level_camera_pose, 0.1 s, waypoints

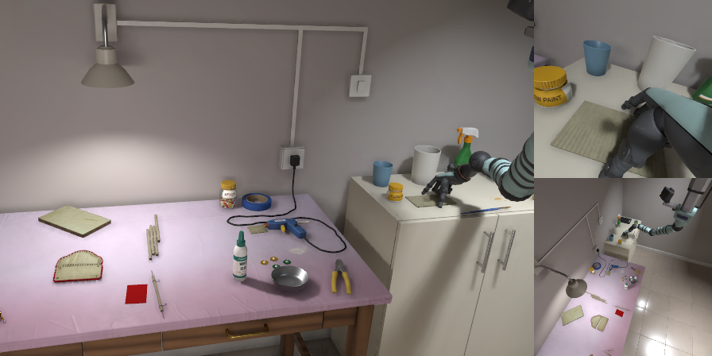R 673 791 1809, -35 93 -8, -17 2 99, 72, tips 16 -13 123, 26 105 125, 5 44 74, -11 40 66, -27 38 59. Base. Camera 860, 2 38 92, 100 -6 0
R668698702465593492483502599072t500500500i500500500m500500500r500500500l500500500 B500500500

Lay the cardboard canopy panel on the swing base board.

R668698702465593492483502599058t499511502i499490501m500499501l500500501
